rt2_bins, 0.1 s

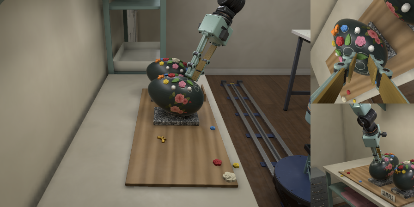R 847 312 1065, 45 37 -81, -60 -54 -58, 33. Base. Camera 966 1412 1446, 3 -90 -43, -100 -3 -1

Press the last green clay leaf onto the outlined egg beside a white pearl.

0 128 128 128 128 128 128 207 128 128 128
